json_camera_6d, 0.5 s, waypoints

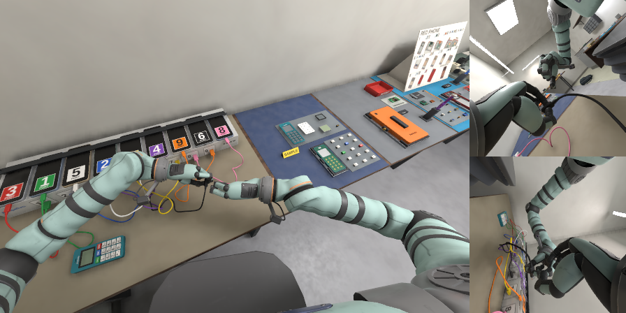R -43 81 453, -66 -6 75, -74 -8 -66, 10, tips 15 24 90, 15 56 91, 5 36 62. L -82 79 495, 58 46 67, -81 39 43, 0, tips 15 -36 90, 15 -52 91, 5 -38 53. Base. Head -9 46. Camera 1330, 2 -58 -82
{"right": {"position": [-0.043, 0.081, 0.453], "rotation": [-0.100, 0.995, -0.010, -0.743, -0.081, -0.665], "gripper": 0.010, "thumb": [0.015, 0.024, 0.090], "index": [0.015, 0.056, 0.091], "middle": [0.005, 0.036, 0.062]}, "left": {"position": [-0.082, 0.079, 0.495], "rotation": [0.061, 0.798, -0.600, -0.815, 0.387, 0.432], "gripper": 0.000, "thumb": [0.015, -0.036, 0.090], "index": [0.015, -0.052, 0.091], "middle": [0.005, -0.038, 0.053]}, "base": [0.000, 0.000, 0.000], "head": [-0.149, 0.798]}

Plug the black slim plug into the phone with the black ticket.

{"right": {"position": [-0.056, 0.073, 0.467], "rotation": [-0.101, 0.995, -0.014, -0.739, -0.084, -0.668], "gripper": 0.010, "thumb": [0.015, 0.023, 0.090], "index": [0.015, 0.056, 0.091], "middle": [0.005, 0.036, 0.063]}, "left": {"position": [-0.074, 0.065, 0.500], "rotation": [0.280, 0.758, -0.589, -0.704, 0.579, 0.411], "gripper": 0.000, "thumb": [0.015, -0.038, 0.089], "index": [0.015, -0.049, 0.090], "middle": [0.005, -0.038, 0.053]}, "base": [0.000, 0.000, 0.000], "head": [-0.149, 0.798]}
